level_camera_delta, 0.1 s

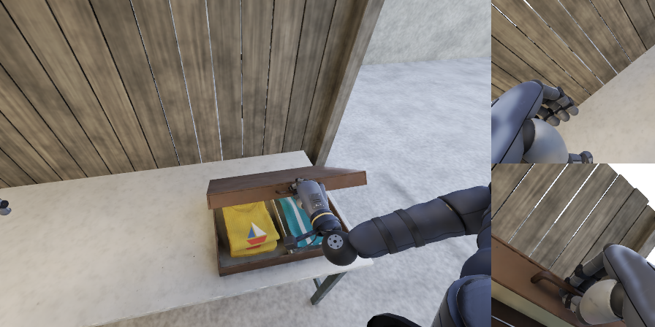R 150 499 410, -14 68 72, -13 -73 67, 0, tips 15 43 123, 24 49 125, 5 45 121, -10 42 56, -22 42 51. L -425 309 172, -8 97 25, 12 26 -96, 50, tips 15 -15 124, 21 -79 125, 4 -79 125, -13 -79 122, -27 -81 109. Base. Head -17 43. Camera 843, 0 68 73, 100 0 0

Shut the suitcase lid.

R504529475502500500500t502532482i493479489m500491494r499499500l500500500 L500500500500500500501t500500500i500500500m500500500r500500500l500500500 B500500500
